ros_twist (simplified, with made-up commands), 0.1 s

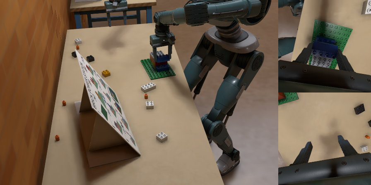R 372 -379 170, 0 0 -100, 94 -34 0, 71. L 312 -70 76, -1 0 -100, 94 -33 -1, 63. Base. Camera 1271 1176 977, -45 -69 -58, -82 57 -4

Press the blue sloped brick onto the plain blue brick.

right_twist: {linear: {x: 0.000, y: 0.000, z: 0.000}, angular: {x: 0.00, y: 0.00, z: 0.00}}
right_gripper: {position: 0.071}
left_twist: {linear: {x: 0.002, y: 0.002, z: -0.074}, angular: {x: 0.00, y: 0.00, z: 0.00}}
left_gripper: {position: 0.054}
cmd_vel: {linear: {x: 0.000, y: 0.000}, angular: {z: 0.00}}
